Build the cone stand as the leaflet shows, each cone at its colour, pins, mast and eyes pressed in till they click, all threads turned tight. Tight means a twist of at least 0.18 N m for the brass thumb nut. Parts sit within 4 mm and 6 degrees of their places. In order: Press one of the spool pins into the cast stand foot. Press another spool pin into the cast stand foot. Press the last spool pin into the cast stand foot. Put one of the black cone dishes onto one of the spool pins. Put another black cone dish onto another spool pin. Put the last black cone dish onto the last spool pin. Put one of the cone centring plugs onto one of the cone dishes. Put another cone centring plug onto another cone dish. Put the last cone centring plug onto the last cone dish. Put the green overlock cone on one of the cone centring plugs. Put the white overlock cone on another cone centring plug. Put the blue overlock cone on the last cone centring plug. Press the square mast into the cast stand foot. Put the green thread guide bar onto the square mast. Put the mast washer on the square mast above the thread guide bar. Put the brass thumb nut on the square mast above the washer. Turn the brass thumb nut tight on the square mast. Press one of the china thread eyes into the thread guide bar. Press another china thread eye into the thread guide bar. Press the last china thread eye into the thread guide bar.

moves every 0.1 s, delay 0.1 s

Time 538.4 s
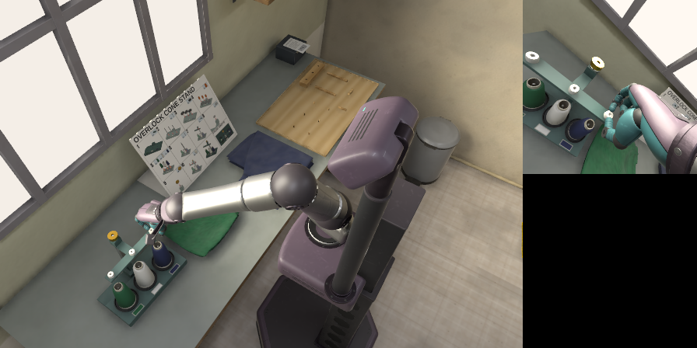C553 R419790412495600502412494547005t517532607i518560608m506545562r490543556l478542551e519691383

R501502501t501515491i503483489r500500501
R502503500t502517490i504482488
R502505500t502518490i504481488
R502506500r500500499
R502508500
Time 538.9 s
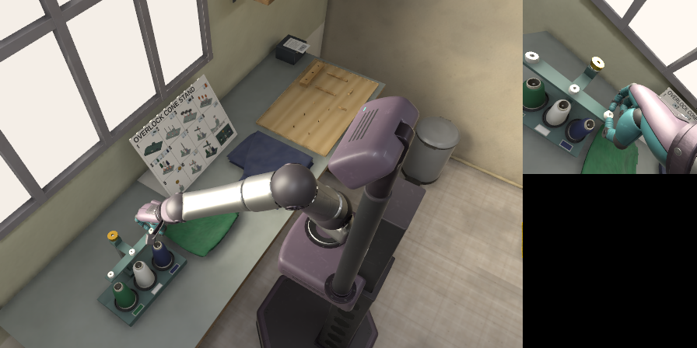C553 R419790412494600502412494546005t516532606i518560608m506545563r490543556l478542551e519691383

R503509501500500499500
R503510500
Rt504518490m500500499
hold
R502508501
R502506501
R502504501
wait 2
